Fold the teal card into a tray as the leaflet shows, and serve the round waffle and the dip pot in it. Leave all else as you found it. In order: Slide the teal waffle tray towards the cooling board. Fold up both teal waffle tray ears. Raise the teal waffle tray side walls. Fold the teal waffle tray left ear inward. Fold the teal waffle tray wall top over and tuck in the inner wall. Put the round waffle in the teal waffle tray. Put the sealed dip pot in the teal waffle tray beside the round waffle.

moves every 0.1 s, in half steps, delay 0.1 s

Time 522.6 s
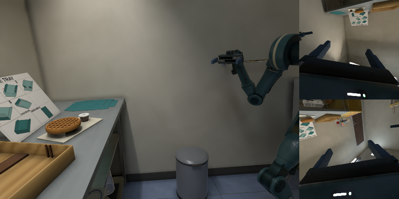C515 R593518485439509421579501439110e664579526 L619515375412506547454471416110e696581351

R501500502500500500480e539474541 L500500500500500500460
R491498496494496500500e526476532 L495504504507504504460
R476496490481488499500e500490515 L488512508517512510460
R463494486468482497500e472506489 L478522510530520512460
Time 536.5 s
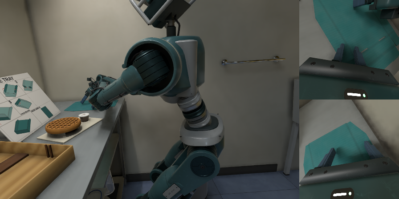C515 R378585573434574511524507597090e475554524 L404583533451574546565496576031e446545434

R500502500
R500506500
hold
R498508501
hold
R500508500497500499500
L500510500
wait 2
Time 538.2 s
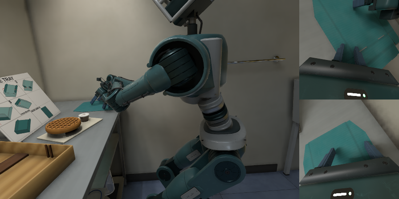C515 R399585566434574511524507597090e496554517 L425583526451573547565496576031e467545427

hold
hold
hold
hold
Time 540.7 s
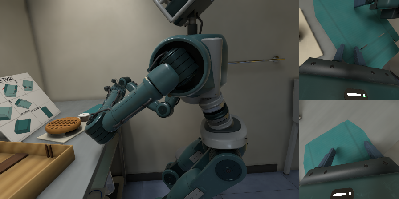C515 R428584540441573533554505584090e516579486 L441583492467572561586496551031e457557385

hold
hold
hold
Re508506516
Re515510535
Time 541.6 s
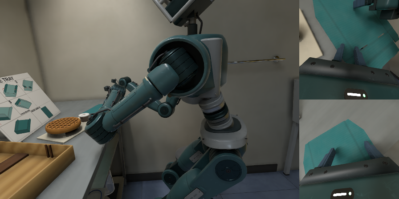C515 R428584540441574533554505584090e519580492 L441583493468572561586496551031e457557386

hold
R502502499498496501500 L500502500
R505506497500486500500 L500508500
R509508496500476500500 L502510499
R513508491500472500500 L501512497
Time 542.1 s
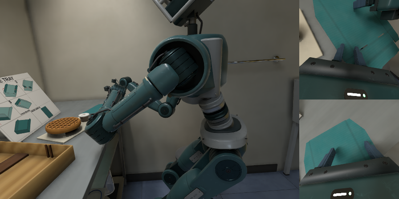C515 R429585539438573529547505588090e521581494 L441583493467572561586496551031e458558385

R517508489500472500500 L504512494499502498500
R523508484499472498500 L507512487
R528508479499472498500 L511512481496504497500
R529508478499476498500 L511512477496504497500
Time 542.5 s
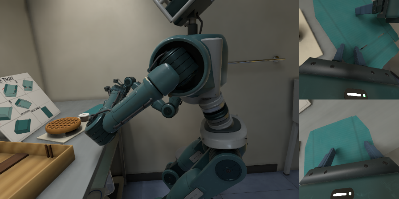C515 R432585537434573517530505595090e525583497 L442583492468571562587496550031e458558384

R529508478499480498500 L511512477498504496500
R526508480498482496500 L510512479498504496500
R521508483496486497500 L509512482496502497500
R513508489 L504512487
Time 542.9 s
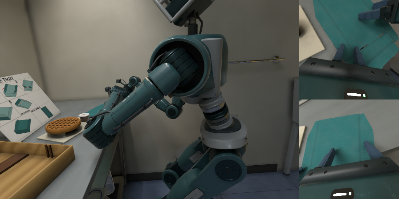C515 R438585532432573505512504599090e531585499 L444583487470571564589496546030e458558379

R506508495496498497500 L503512492496500497500
hold
L502512495
hold
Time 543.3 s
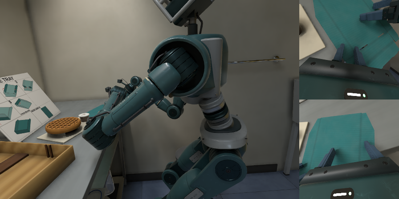C515 R439585531432573503510505599090e532586499 L445583486470571564589496545031e458558378

hold
R502488499499500498460 L500492496
R509472500495500498460 L503474492499498494500
R540470509479500502460 L514464484514492484500
R576484518463500503460 L528474470530486471500
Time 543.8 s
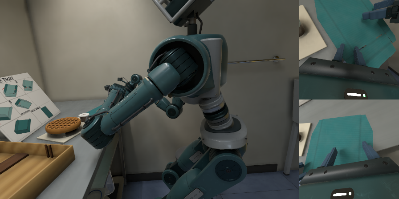C515 R443580531432573498510512599069e531585501 L446579484473571565587489548031e458558376

R593490520456498502460 L536482464537482466500
R593492520454498503500 L538486463538480465500
R585496518454498503500e547506523 L538492468537482466500
R577500515453498504500e562506538 L536498469537482466500
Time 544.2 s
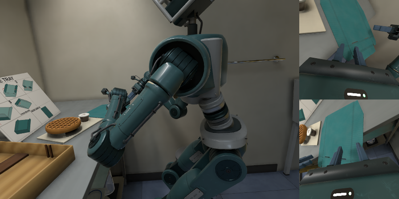C515 R463578535430566474508545589033e540587503 L454576476479556580572454551031e469566361

R564502512450498503500e560502535 L535504471539482467500
R552504510450498503500e555500529 L533508472539482467500
R542506508450498503500e553498525 L523510479538482468500
R539510507448498504500e553498521 L513514487537482466500
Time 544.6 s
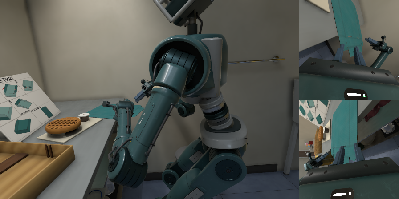C515 R476578537428549451506575566029e553587510 L461577471479536591550424542031e486573349

R532514506448498504500e550496515 L506518495537482466500
R526518503448498504500e547494512 L501520497538482468500
R521522501448500504500e537496506 L497522499538482468500
R515524499448498504500e525498501 L495524503537482466500
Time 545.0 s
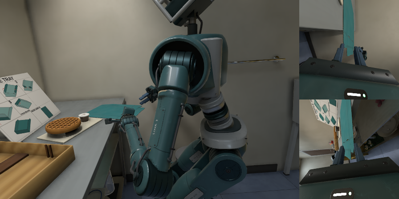C515 R481581538428527437503593536029e561587512 L462581470474518595526407525031e498577347

R512526501451498505500e514498502 L493524504537482466500
R508526503454500503500e503500496 L492522502534482470500
R504516500471500501500 L494514501522488482500
L498506501508496494500
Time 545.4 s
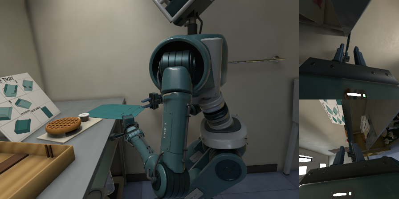C515 R484586538427501431501600501029e564586512 L460585470464501593501400501031e509581350

R499502498498500501500
hold
R500500500
hold
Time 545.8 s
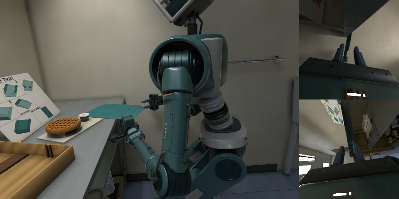C515 R484587538427499431500600499029e564586512 L460586471463500593500400499031e510582351

R499498498500500500496 L499500503500500500496
R491494487 L496498515500498500500
R479492472500500500497 L492498529498496501492
R474494471 L490498534
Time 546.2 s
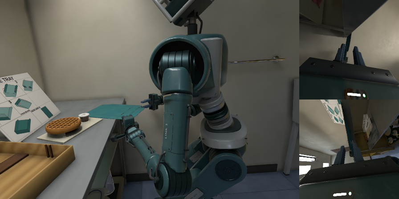C515 R482586536427499431500600499022e563587511 L460585473462500593500400499023e511583352

R473496473500502500496 L488500533500500500496
R479498481 L488500526
R487500487500500500482 L493500517500500500482
L497500508
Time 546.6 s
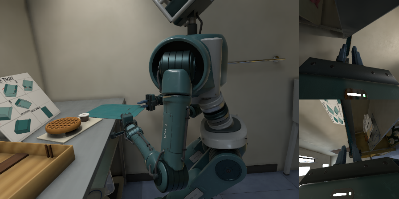C515 R477585531427499432500600499014e562588507 L457585479462500592500400500014e510585360

R499500498
hold
R500500500 L500500500
hold
R500500500502500499500
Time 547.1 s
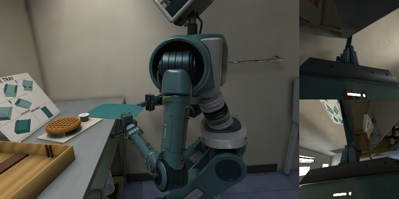C515 R477585530427499432500600499001e561588507 L457585480462500592500400500001e510586361

R500498500508500498500
R500498500515500495500
R500496500525500492500
R500494500532500488500
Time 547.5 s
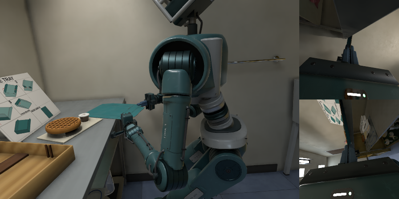C515 R477585530427510432504599511001e563587509 L457585480462500592500400500001e510586361

R499494498536500487500
R501494497537500488500
R501494497538500487500
R498496496538502486500
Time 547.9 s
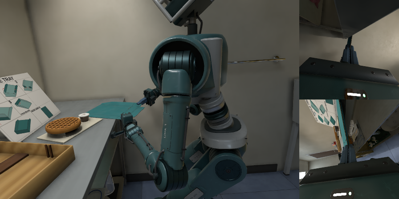C515 R477583530429532437512593534001e566586512 L457586480462500592500400500001e510586361

R498496496537500488500
R498496496537500488500e504492521
R500496496538500486500
R499494494538500486500
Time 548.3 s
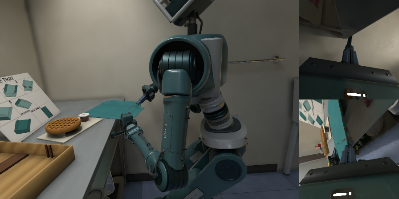C515 R476582529433556451522578559001e568584517 L457586480462500592500400500001e510586361

R499496494537500488500
R499496494537498488500
R499498494538498486500
R496498493536500487500
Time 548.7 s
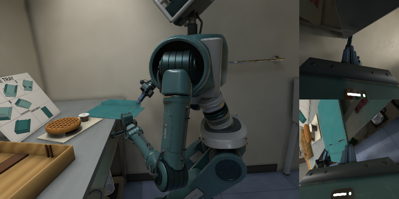C515 R476581529440574469528555578001e569582523 L457586480462500592500400500001e510586361

R498498492536498487500
R498498492536498487500
R498498492536498487500
R497500490532502488500e467492519
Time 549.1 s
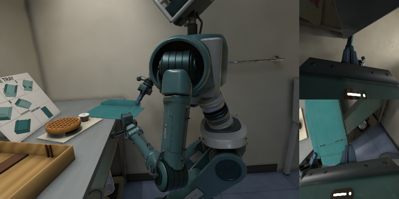C515 R476581528448585493533527590001e565579530 L457586480462500592500400500001e510586361

R496500488516524487500e455506496
R493498486497546490500e445514480
R490498485489556492500e445504494
R490500485488556490500e445490512
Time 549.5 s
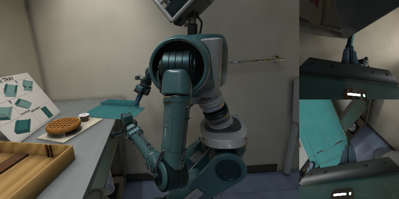C515 R475580526457589513557515581001e556579531 L457586480461500592500400500001e510586361

R488498486488556490500e445468541
R487500484488554490500e445432581
R488502486487554488500e441408597
R490502489486556489500e438404578
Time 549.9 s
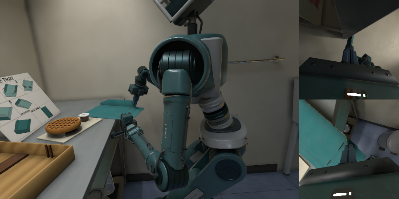C515 R472580524471592525587514547001e543571541 L457586479461500592500400500001e510586361

R488500490487558488500e437412554
R487500493487558487500e440424532
R487500496487556487500e449438519
R487500496487558487500e455450509
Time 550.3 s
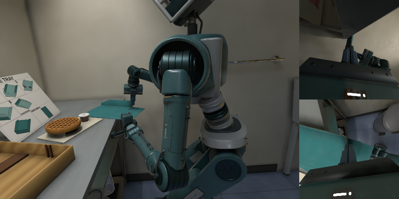C515 R469579523491596527600509502001e529552553 L457586480461500592500400500001e510586361

R486500498487558488500e463462503
R487500500487558487500e469468500
R487500502487558487500e471476496
R487502502488554486500e478482496
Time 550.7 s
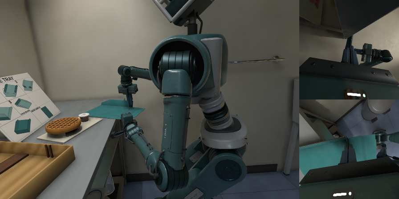C515 R466579524511597520591499458001e521542554 L457586480461500592500400500001e510586361

R491502500491534491500e487490496
hold
hold
R500500496497500499529
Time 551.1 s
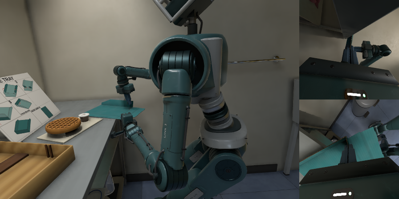C515 R465579525519597513579493440001e518539554 L457585480462500592500400500001e510586361

hold
R498500496
hold
hold
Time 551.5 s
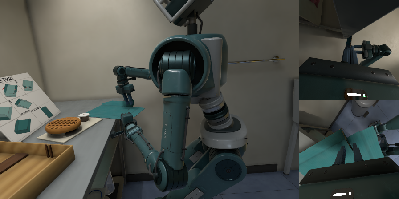C515 R465579524519597512579492439027e517540553 L457585480462500592500400500001e510586361

hold
R500498500501498502500
R506480499502478508500e506470517
R510458497504456512536e513438531
